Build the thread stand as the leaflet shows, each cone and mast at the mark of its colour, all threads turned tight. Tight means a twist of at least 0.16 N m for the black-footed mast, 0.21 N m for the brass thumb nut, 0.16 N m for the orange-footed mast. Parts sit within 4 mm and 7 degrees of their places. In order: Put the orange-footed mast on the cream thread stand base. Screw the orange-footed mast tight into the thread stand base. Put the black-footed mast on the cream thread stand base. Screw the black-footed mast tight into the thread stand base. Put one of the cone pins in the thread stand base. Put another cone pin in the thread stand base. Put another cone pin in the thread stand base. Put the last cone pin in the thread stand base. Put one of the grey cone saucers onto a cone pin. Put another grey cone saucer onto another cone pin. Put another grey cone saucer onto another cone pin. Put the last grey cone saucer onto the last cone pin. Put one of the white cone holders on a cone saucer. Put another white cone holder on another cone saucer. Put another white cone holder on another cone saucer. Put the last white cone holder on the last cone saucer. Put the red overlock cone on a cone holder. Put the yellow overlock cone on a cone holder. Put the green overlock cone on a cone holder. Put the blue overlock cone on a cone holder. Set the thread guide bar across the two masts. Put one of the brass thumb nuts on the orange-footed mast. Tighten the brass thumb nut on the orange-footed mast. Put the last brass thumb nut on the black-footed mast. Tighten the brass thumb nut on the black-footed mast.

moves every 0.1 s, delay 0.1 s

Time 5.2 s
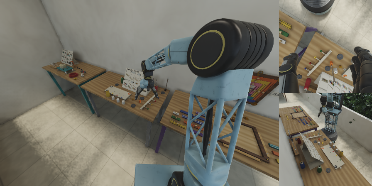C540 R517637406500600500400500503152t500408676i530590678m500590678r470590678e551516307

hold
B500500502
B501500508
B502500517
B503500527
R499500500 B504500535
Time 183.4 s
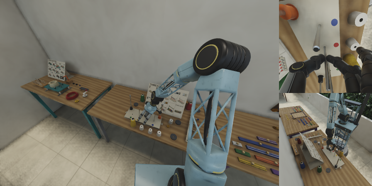C540 R521690394475596508443492418001t500487675i530595676m500512677r470598675e569529329

R502507499
R501504499
hold
R500501500
hold
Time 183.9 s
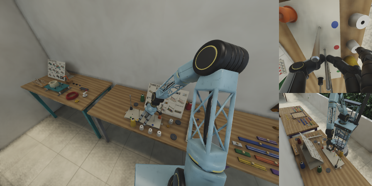C540 R521693394475596508443492418001t500487675i530595676m500512677r470598675e570530330

Rt500510496m500483493r500499500
Rt500503499m500494498
Rt500499500m500501500r500501500
Rr500501500
Rt500499500
Rt500499500m500500499
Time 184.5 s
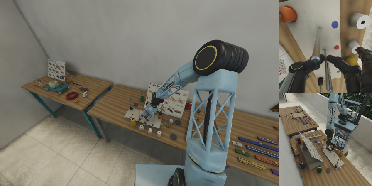C540 R521693394475596508443492418004t500486675i530595676m500514678r470598675e570530330

Rt500497500m500503500
Rt500492500i500510495m500507500r500509495
Rt500491500i500519489m500508500r500515491
Rt500493500i500520488m500505500r500519487
Ri500518488r500516488
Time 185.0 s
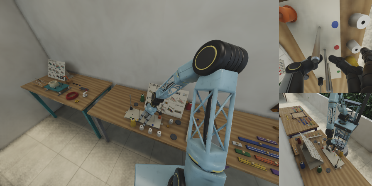C540 R521693394475596508443492418018t500479676i530608669m500520677r470609669e570530330

Ri500511492r500511491
R500498500i500508494r500507494e495497498
R500491500e494493492
R499480500i500503497r500503498e497489485
R500468499e499483476
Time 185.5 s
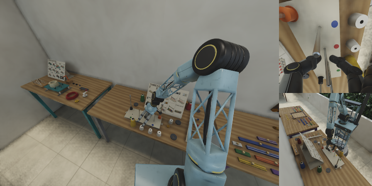C540 R521690394475596508443492418022t500476676i530624658m500521677r470623658e569529329

R501458500500501500500
R504451502500504500500
R508448505500508500500
R520452512499510501500
R531460520499511501500
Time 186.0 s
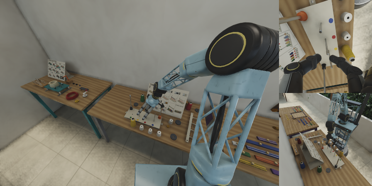C540 R524666395476596511437493423022t500476676i530625657m500521677r470625657e567518311

R542470527499511501500
R547478530499511501500
R550482532499510501500
R551484533500510500500
R550484532500511500500
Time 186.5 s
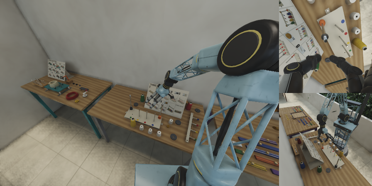C540 R548651411476596514423490437022t500476676i530625657m500521677r470625657e572517306

R549484531500511500500
R550483532500510500500
R550483532500510501500
R550483532501510500500
R550484532501510500500e511511516
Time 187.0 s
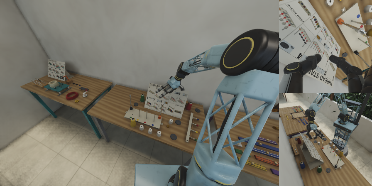C540 R577641430479596518411489455022t500476676i530625657m500521677r470625657e582522314

R549483532501511500500
R548484532500511500500
R550484532500510500500
R550483532501510501500
R550483532501510500500
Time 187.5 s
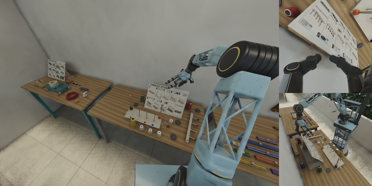C540 R602633445481596521405488471022t500476676i530625657m500521677r470625657e588529322

R548483531501510500500
R544486529501510500500
R539488524501509500500
R528494518501506500500
R518502512501505500500
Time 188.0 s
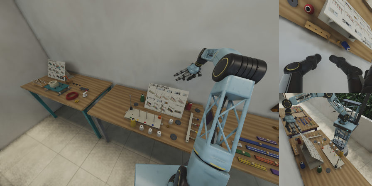C540 R625625460484596525402487488022t500476676i530625657m500521677r470625657e596542334

R509517507501504499500
R503529502501503499500
R500536501
R500538501500500500500
R500539500500498500500
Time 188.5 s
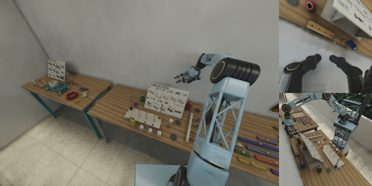C540 R629638463485595526401487493022t500476676i530625657m500521677r470625657e599547338

R500539500500497500500
R499538499500497500500
R498537499500496500500
R496533498500494500500
R496527498500494500500e502509506
